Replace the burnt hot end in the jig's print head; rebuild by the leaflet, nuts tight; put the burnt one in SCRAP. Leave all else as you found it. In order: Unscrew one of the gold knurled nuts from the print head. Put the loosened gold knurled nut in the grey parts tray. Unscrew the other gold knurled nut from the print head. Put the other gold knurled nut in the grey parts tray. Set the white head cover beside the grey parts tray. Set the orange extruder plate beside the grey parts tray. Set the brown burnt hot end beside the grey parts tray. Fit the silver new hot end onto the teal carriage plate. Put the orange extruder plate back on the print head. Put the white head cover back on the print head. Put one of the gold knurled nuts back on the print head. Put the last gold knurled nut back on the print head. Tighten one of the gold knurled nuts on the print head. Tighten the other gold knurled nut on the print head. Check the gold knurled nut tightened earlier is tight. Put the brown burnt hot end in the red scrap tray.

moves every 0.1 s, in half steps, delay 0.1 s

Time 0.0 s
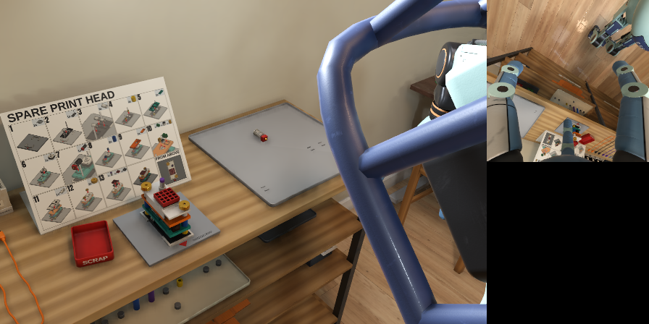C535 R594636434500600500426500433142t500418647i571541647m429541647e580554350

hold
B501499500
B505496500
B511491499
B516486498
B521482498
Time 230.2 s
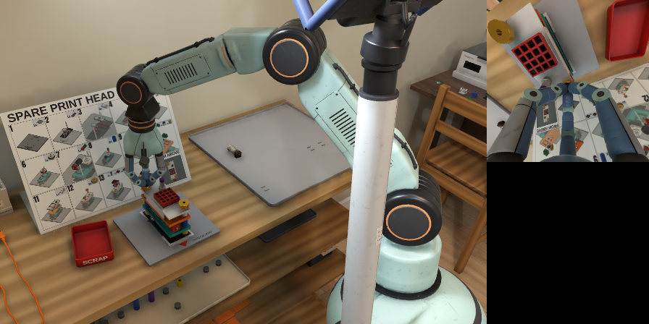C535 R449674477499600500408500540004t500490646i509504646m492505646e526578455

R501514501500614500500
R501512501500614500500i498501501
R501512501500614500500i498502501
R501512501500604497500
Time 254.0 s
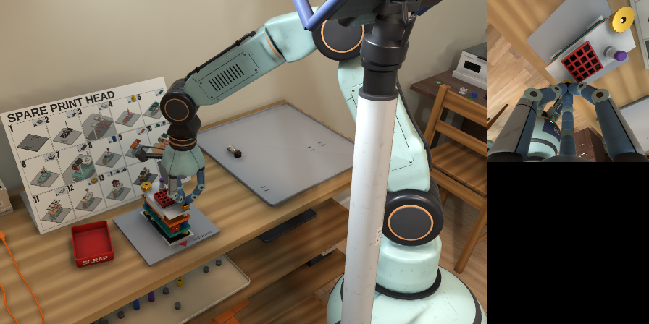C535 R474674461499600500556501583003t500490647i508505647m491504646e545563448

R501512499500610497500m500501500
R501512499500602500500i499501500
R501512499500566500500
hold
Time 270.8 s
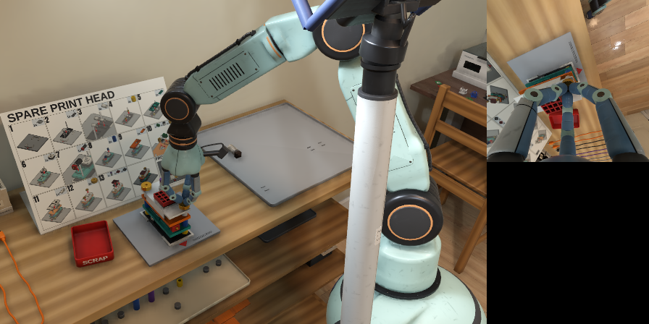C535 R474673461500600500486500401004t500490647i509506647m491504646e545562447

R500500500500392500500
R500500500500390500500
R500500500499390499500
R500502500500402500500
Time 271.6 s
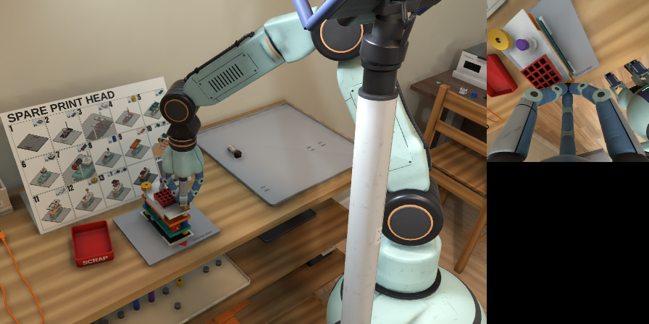C535 R474674461500600500592500460004t500491646i509506647m491504646e545563448

R500514500499608499500
R501514499499614499500i499498500
R501514499500614500500t500499501m500500501
R500514500500610500500
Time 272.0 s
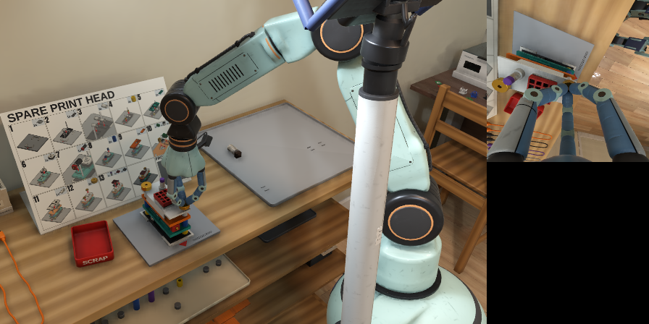C535 R474674461500600500538500408004t500491646i509506646m491504646e545563448

R500514500499614499500i499498501
R500514500499612499500t500498501i499498501
R500514500500610500500m500501500
R500514500500612500500i498498500
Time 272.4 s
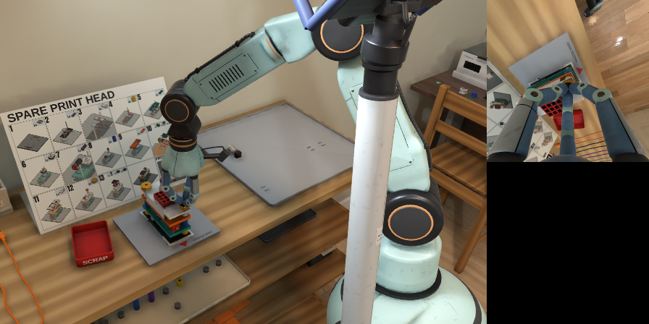C535 R474674461500600500458500409003t500491647i509505647m492504646e545563448

R499514501500612500500
R499514501500614500500
R500514500500612500500t500499500
R501514501500612500500
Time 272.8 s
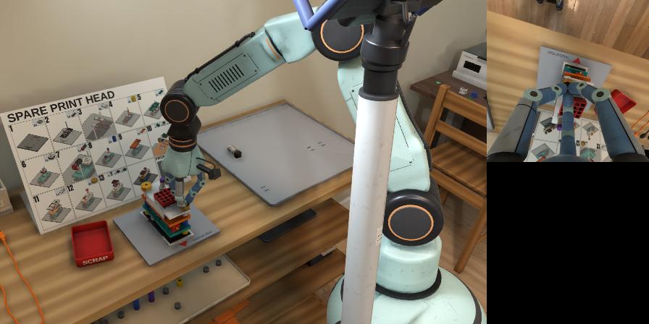C535 R474674461500600500405500470004t500490647i509504647m492505646e545563448

R501514501500612500500
R501514501500614500500
R501514501499614499500i499500500
R501514501499612499500t500500501
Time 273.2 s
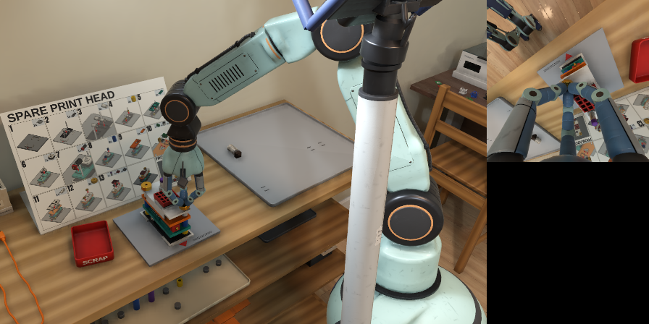C535 R474674461499600500414499550004t500489646i508504647m492505646e545563448

R501512501501614499500i499501500
R500512500501612499500
R500514500500610500500
R501512501500612500500
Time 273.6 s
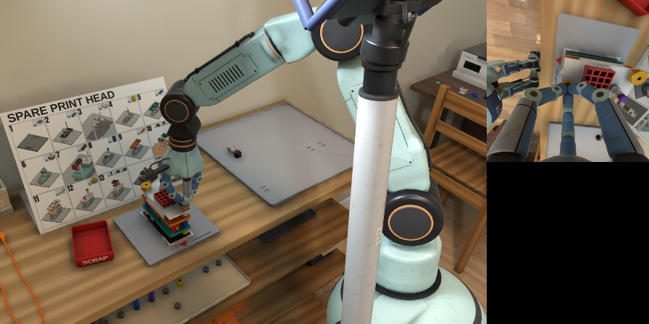C535 R474674461500600500469500595003t500490647i508504646m492505646e544563448

R501512501501612499500t500499501
R500512500501614499500
R500512500500614500500
R501512501500612500500
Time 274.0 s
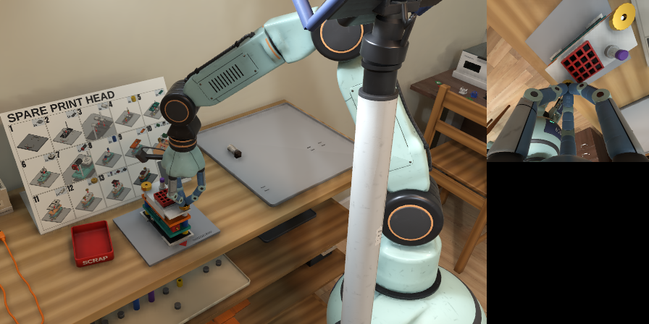C535 R474674461499600500558500581003t500491646i508505646m492505646e545563448

R501512501500610497500
R500512500500600497500i500500501m499499501
R500512500500562500500
Rt500498501
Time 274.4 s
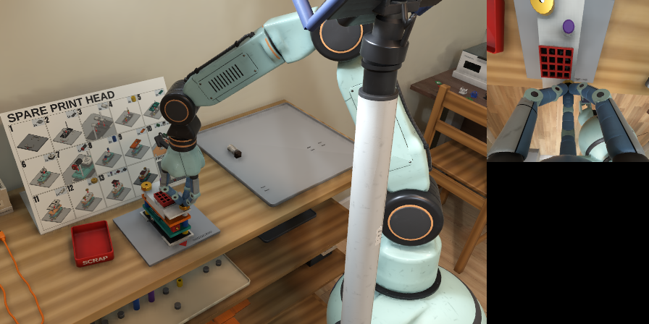C535 R474674461500600500599500515003t500491646i508505646m492505646e544563448

hold
Rt500498501
hold
R500510500
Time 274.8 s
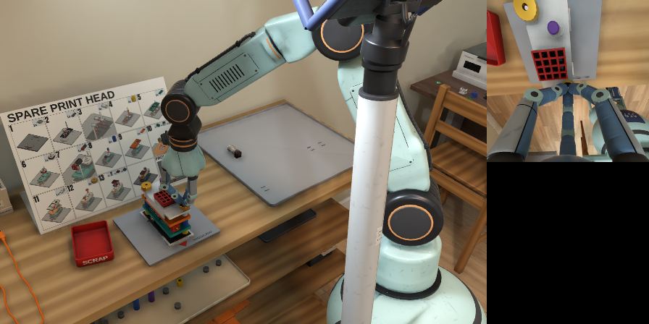C535 R474674461499600500600501506002t500491647i508505647m492505647e545563448

R500502500
R500496500500492497500m498500500
R500494500500452500500i501501500
R500496500500410500500t500500499m500501500
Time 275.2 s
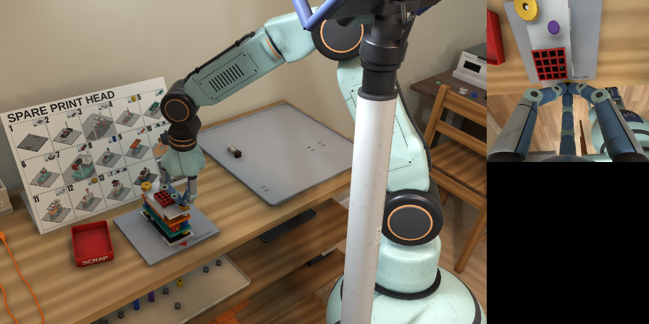C535 R474674461500600500600500509004t500489647i508505647m491504647e545563448

R500498500500394500500t500501499
R499500499500392500500
R500500500500390500500
R500500500499390499500
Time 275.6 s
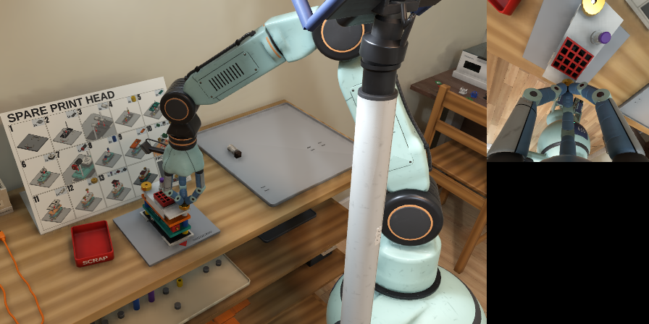C535 R474673461500600500568500574004t500490647i509505647m491505647e545563448

R500500500499390499500
R500502500500390500500
R500500500500390500500
R500500500500392500500
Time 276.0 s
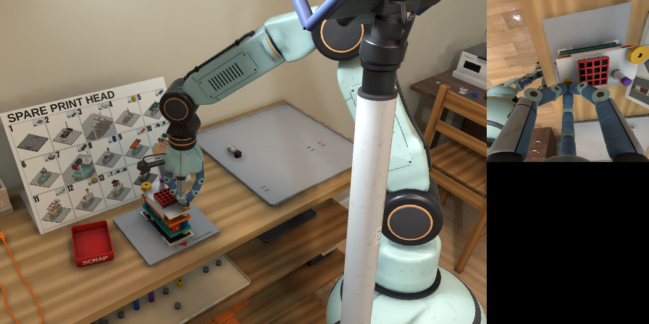C535 R474674461500600500490500600004t500490647i509505647m491505647e545563448

R500500500500390500500
R500500500500392500500
R500500500499390499500
R500500500499392499500
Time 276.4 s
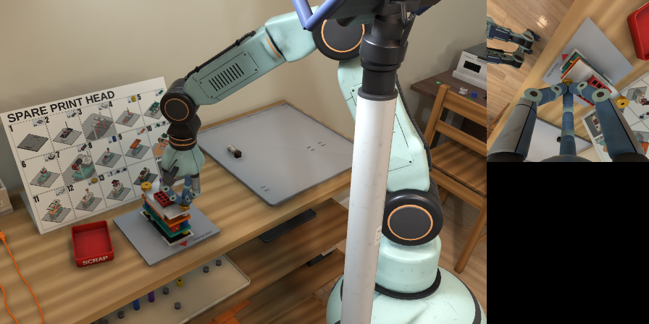C535 R474673461500600500420500560004t500490647i509505647m491505647e545562447

R500500500500392500500
R500500500500390500500
R500500500500390500500
R500502500500392500500
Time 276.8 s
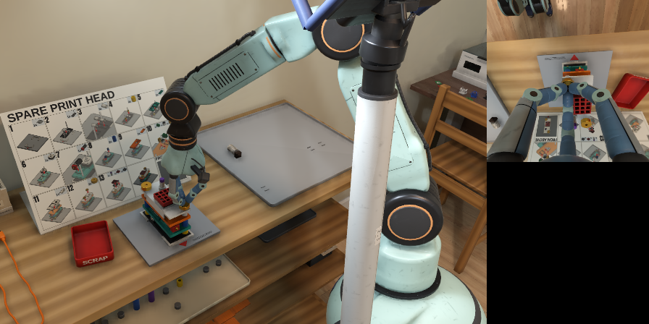C535 R474673461500600500402500481004t500490647i509505647m491505647e545563448

R500500500500390500500
R500500500500390500500
R500500500500392500500
R500500500501390499500
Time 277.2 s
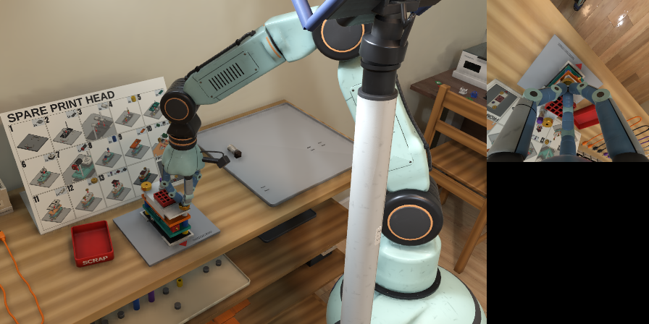C535 R474673461500600500447499415004t500490647i509505647m491505647e545563448

R500500500501390499500
R500500500500390500500
R500500500500390500500
R500500500500392500500
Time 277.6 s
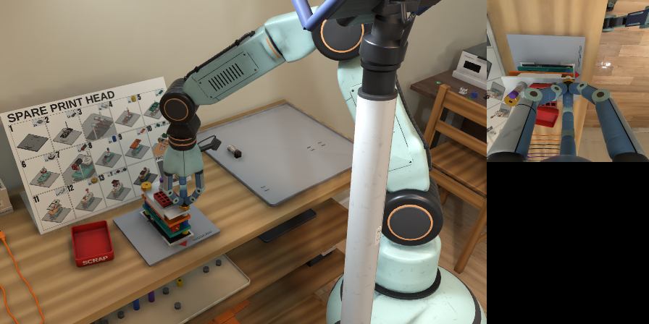C535 R474673461500600500528500404004t500490647i509505647m491505647e545563448

R500500500499390499500
R500502500499400499500
R500512500500440500500
R500518500501492501500
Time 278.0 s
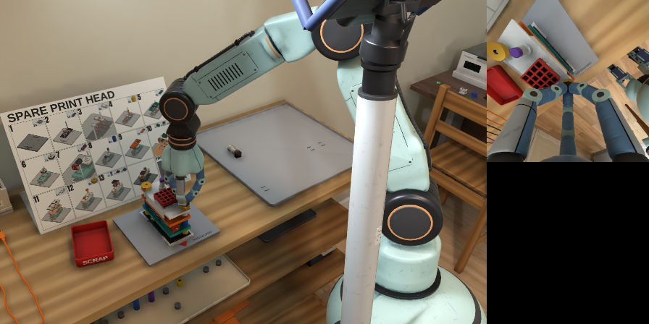C535 R474674461500600500588499453004t500490647i509505647m491505647e545563448

R500514500500548500500
R500514500500590500500
R500514500500610500500
R500514500500612500500i499500500m500499500
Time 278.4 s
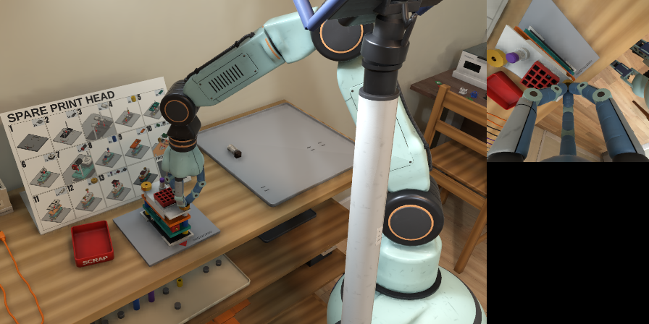C535 R474674461500600500573500431004t500490646i509505646m492505646e544563448

R500514500499612499500
R500514500499614499500
R500514500500612500500
R500514500500610500500
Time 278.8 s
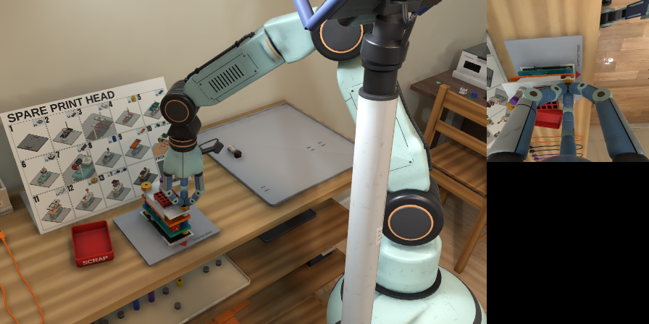C535 R474675461500600500498500400004t500490646i509505646m492505646e544563448

R500512500500612500500m499499501
R499512499499612499500i499500501
R499512499499614499500t500500501
R500512500500614500500
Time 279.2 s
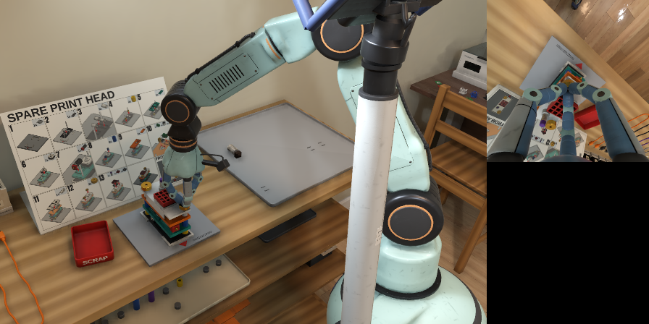C535 R474675461500600500426500433003t500490646i509504646m492505646e545563448

R500514500500614500500
R500514500500614500500i498501500
R500514500500610500500m498500500
R500514500500614500500i498503500
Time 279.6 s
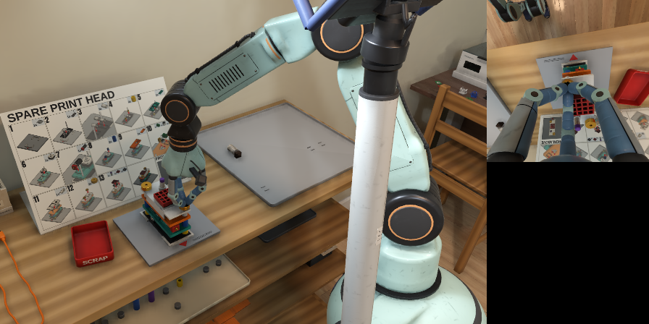C535 R474674461500600500401500510002t500491647i509503647m493505647e545563448

R500514500500612500500
R500512500500612500500m498499501
R497512500500614500500t500498501i498504501
R497512500500612500500t500497501i499504501
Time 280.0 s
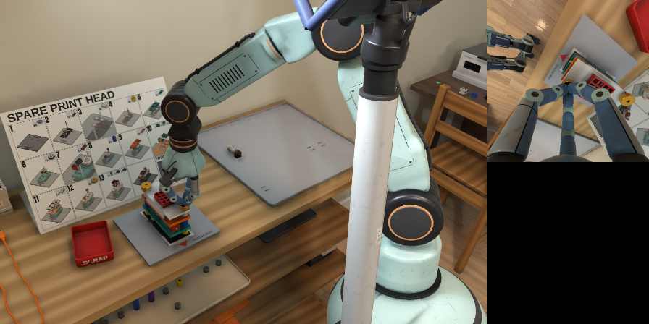C535 R474675461500600500442500581001t500492646i508503646m492505646e545563448

R499512499500612500500i500502501m497499501
R501512499500610500500t500497501
R501512499500612500500i501502500
R500512497500614500500t500497502i501503501
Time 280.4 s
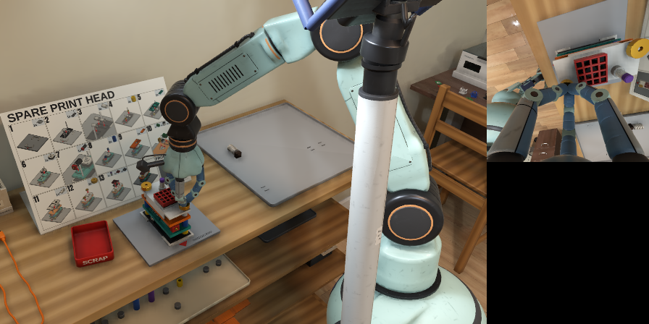C535 R474675462500600500519500598002t500491646i508503646m493507646e544563448

R499512499500614500500m496497502
R499512499500614500500i501504501m495496502
R500512500500614500500t500496502
R500512500500602500500m495496502
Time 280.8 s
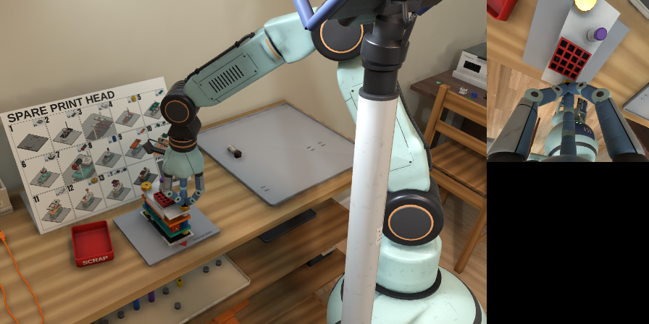C535 R474675461500600500586500551002t500492646i509504646m493506646e545563448

R500512500500562500500t500495502i500503501m494497502
hold
hold
Rt500495502m493498502
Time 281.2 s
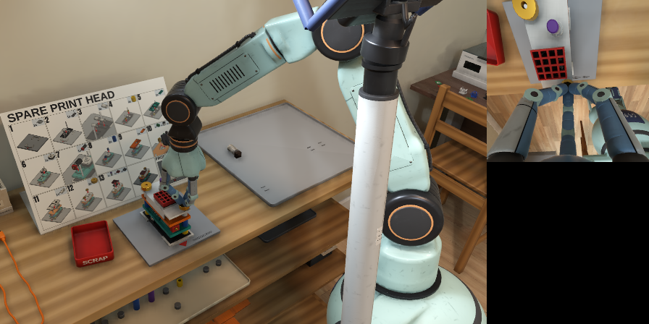C535 R474675461499600500600501506002t500491646i509505646m493505646e545563448

R497504500
R497496500499494499500m493498502
R499494499499456499500i501501501
R500496500500414500500t500501500i500498500m500501500
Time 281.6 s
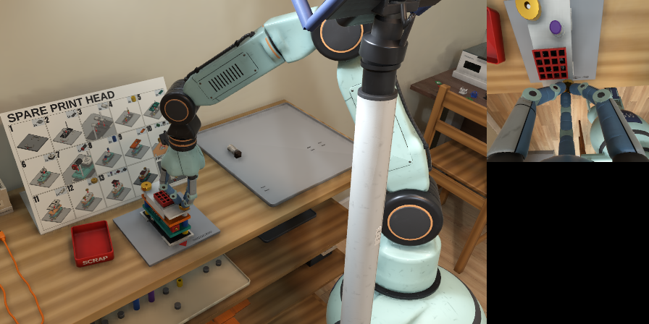C535 R474674461500600499599500513009t500487648i508507647m487502648e545563448

R500498500500394500500t500503499m504502499
R500500500500392500500
R500500500500390500500t500502499m504502499
R500500500500390500500m502501499
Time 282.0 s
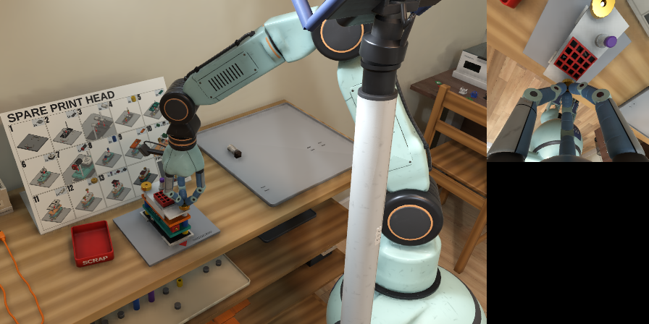C535 R474674461500600500560500580005t500489647i509505647m490504647e545563448

R500500500500392500500
R500502500500400500500
R500514500500438500500
R500522500500484500500
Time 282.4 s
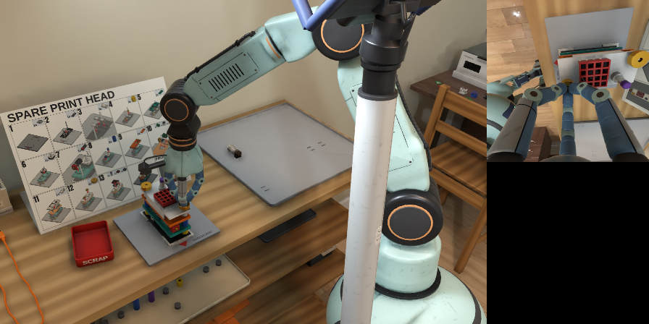C535 R474674461500600500489500599004t500490647i508505647m492505646e545563448

R501518501499542499500
R501518501499590499500
R500518500500608500500
R500518500501612499500m499499501
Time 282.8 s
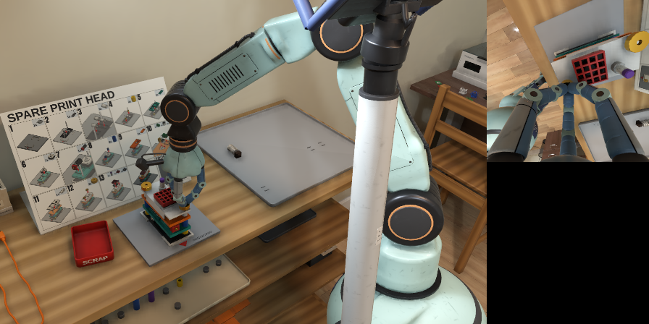C535 R474675461499600500528501596002t500491646i509503646m493506646e544563448

R500518500500612497500i500503501m498498501
R500518500499612499500i499505501
R500518500500614500500t500498502m496496502
R500516500500604500500i499506502m496496502
